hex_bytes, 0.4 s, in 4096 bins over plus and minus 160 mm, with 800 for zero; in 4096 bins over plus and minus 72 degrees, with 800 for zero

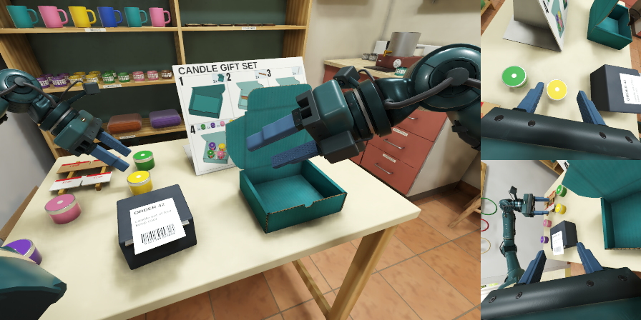R 42 168 289, -80 55 23, 59 69 41, 60. L -269 269 436, 61 77 18, 35 -6 -94, 64. Base. Head 25 32. Camera 368, 0 53 85, 100 0 0

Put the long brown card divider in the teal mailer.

8167DD8548217EE7FB73E4A34D064181B71983569E800800800800800
